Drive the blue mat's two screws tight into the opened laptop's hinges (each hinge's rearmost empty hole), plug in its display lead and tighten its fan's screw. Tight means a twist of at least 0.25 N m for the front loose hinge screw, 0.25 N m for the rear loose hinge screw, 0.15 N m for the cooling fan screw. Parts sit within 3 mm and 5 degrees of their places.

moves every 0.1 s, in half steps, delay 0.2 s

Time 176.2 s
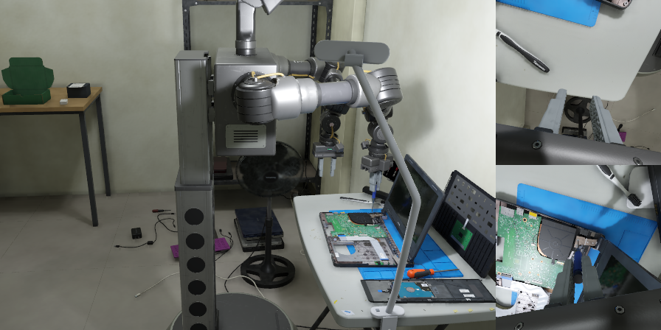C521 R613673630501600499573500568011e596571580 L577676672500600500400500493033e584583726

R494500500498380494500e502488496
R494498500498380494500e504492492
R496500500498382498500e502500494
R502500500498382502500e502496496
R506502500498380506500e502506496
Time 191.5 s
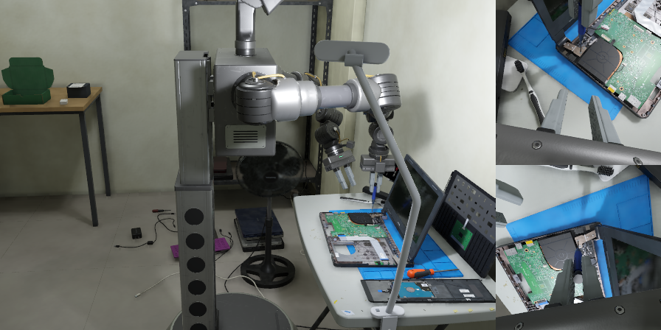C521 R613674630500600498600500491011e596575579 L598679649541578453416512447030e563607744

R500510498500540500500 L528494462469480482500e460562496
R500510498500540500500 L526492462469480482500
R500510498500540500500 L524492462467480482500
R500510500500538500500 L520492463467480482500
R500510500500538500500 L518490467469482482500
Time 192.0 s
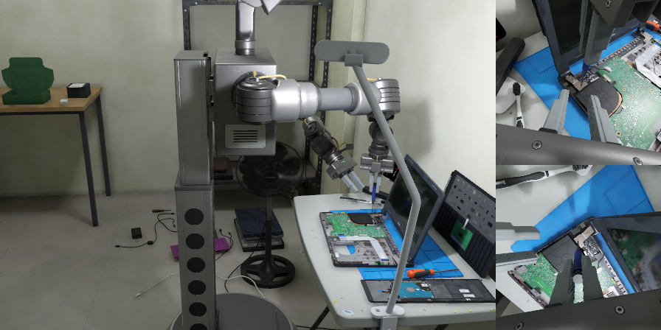C521 R613674630500600499592500460011e596578578 L604678640560557444429507430027e553623743

R502510500500540500500 L516490473475484484500
R502510498500538500500e500510498 L511492481481488487500
R502510498500526500500 L505496488
R500510498 L502498496494498496500
L502500498
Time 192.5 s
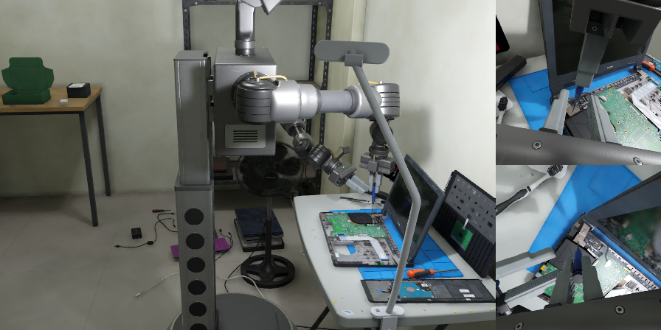C521 R613674630499600499576500435011e596580578 L607676634572538443438501422027e546636736

hold
hold
hold
L513508489
L525514480
L531516476
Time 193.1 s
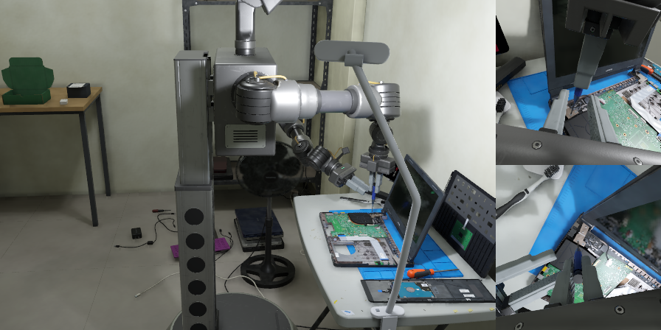C521 R613674630499600499575500434011e596580578 L608676633573537442438500422027e546637735

L527516480
L521512485
L515508487
L511504491
L508504496
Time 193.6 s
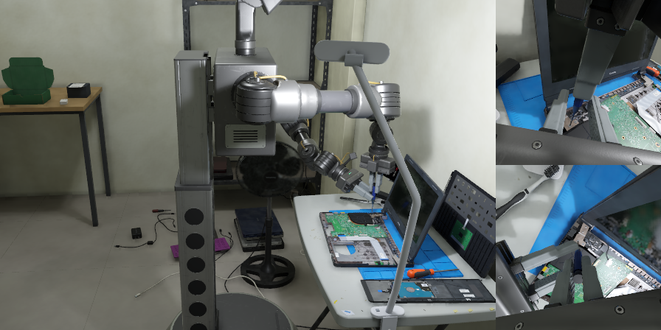C521 R613674630499600499575500434011e596580578 L614679628573537442438500422027e550639730

hold
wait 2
L500500500500500502473
hold
L502500500
hold
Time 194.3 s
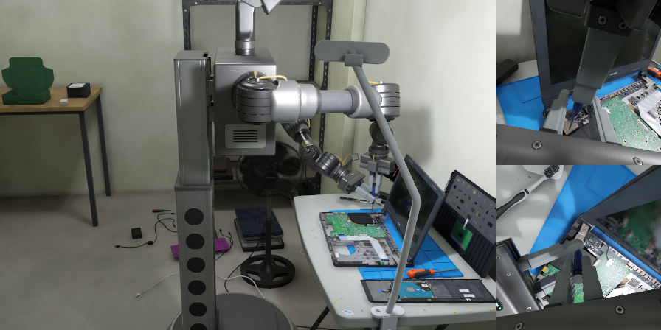C521 R613674630499600499575500434011e596580578 L615680628573537442438500422022e550639729

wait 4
L502504500
R500512498500502500500 L502506500500502500500
R500512498500514500500 L502506500500514500500
R500512498500530500500 L502508498500528500500e525462522
R502512498500538502500 L500508498500538500500
R502512498500540502500 L500508498502540500500
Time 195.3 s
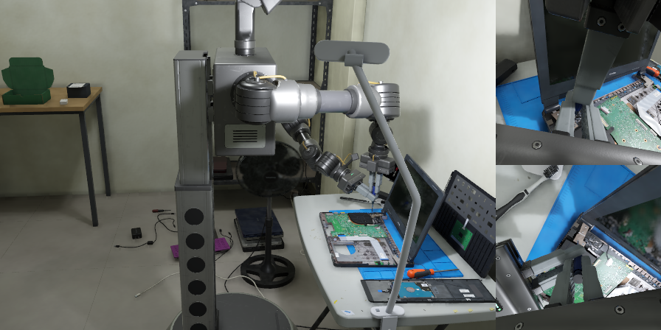C521 R613674630500600499571499430011e596581578 L615680628569537438433500425010e552635731

R502512498502538500500 L500508498502538502500
R500512498500538500500 L498508498502538502500
R500512498500540500500 L498508498502538502500
R500512498500540500500 L498508498502538500500
R500512498500540500500 L498508498502538500500
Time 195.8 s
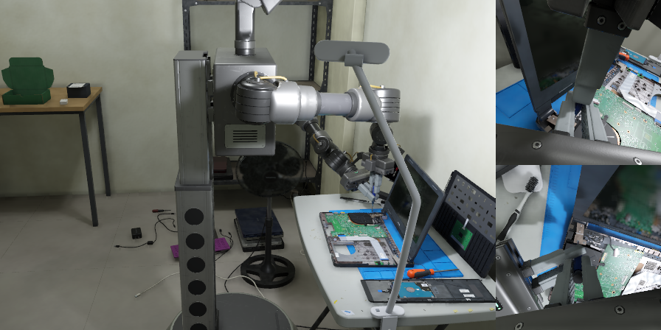C521 R613674630499600499545500411011e596584576 L614680627545537419413500451010e559625735

R500512498500538502500 L498508498502536502500
R502512498500526502500 L500508498502524502500
L500508500
hold
hold
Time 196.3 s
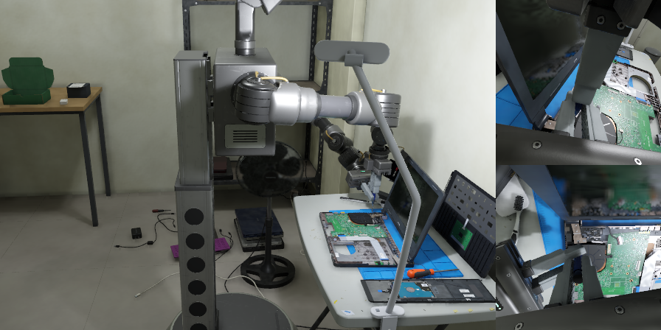C521 R613674630498600500520500402011e596586576 L614680627522537410403500476010e565621733

R500512498498510500500 L500508500502510500500
R500512498500516500500 L498508500502516500500
L500508500502512502500
R500512498500506500500 L500508500502506502500
hold
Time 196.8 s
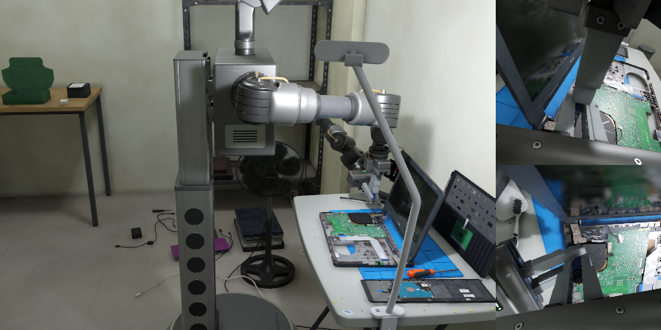C521 R613674630499600500513500401011e596586575 L613680627517537408402501482010e567619732

hold
hold
R502510498e500494504 L500506500
R502506498e502488508 L500504500
R500504500e500486504
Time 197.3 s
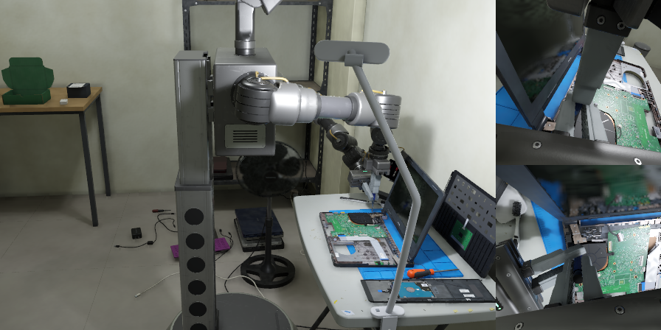C521 R613674630499600500512500401011e596586575 L613680627516537408401500483010e567619732

R500502500e500490504 L500502500502500500517
Re500494504
hold
hold
hold
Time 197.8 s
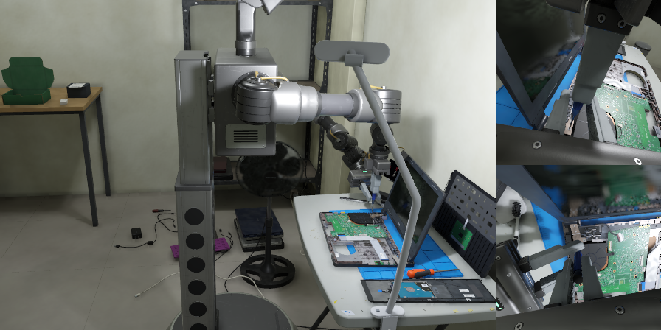C521 R613674630499600500512500401011e596583576 L613680627516537409401500483027e567619732

hold
L500500502
L499494512e501488510
L496488526
L493482543
L491482549
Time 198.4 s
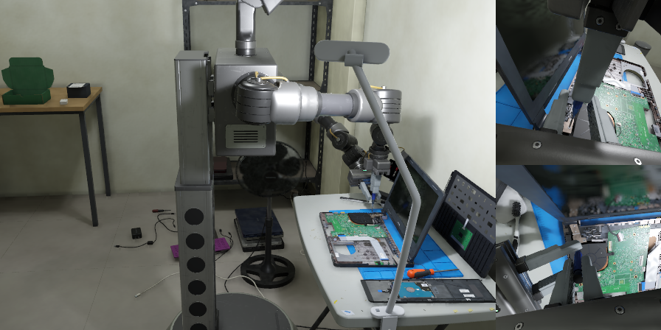C521 R613674630499600500512500401011e597583576 L613679629516538409401501483027e567617734

L496486534
hold
hold
L500502498
hold
